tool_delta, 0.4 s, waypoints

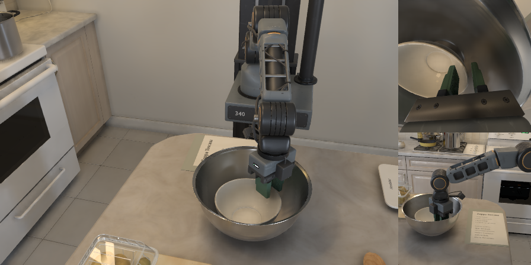R 146 585 649, -1 100 1, 82 0 57, 29. Camera 659, -2 55 84, 100 3 0

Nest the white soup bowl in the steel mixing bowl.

R505504428500500500548
